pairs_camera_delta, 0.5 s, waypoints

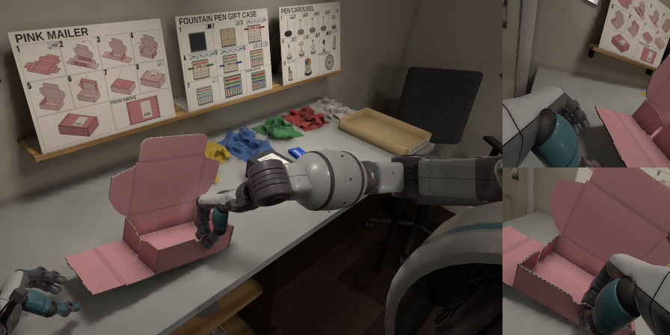R -113 179 1002, -27 89 37, -67 -45 59, 0, tips 20 47 152, 28 64 155, 5 65 155. L -395 267 849, 49 29 82, 70 44 -57, 56, tips 21 -20 153, 30 -96 154, 5 -96 154. Base. Camera 763, 10 -85 -52

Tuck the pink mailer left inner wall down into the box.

R: position x=+0 y=+0 z=+0 rotation rx=-0.1 ry=-0.1 rz=+0.1 grip=+1 thumb thumb_x=+2 thumb_y=+30 thumb_z=-13 index index_x=+1 index_y=-21 index_z=-10 middle middle_x=+1 middle_y=-10 middle_z=-5 | L: position x=+38 y=-11 z=+36 rotation rx=+1.9 ry=+1.4 rz=-1.5 grip=-1 thumb thumb_x=+0 thumb_y=+0 thumb_z=+0 index index_x=+0 index_y=-1 index_z=+0 | base forward=+0 left=+0 turn_left=+0.0
